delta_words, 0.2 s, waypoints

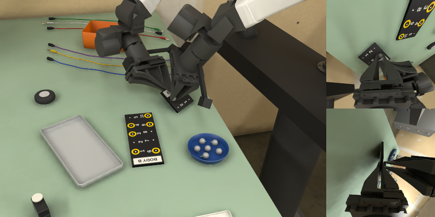R 35 528 782, 46 50 -73, 41 -85 -33, 5. L 47 524 742, -41 85 33, -90 -31 -31, 13. Camera 563, 2 60 80, 100 -3 0

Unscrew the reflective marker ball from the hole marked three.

R right 0 tipaway 0 close 5 L right 1 away 1 tipaway 20 ccw 41 tipright 16 close 2
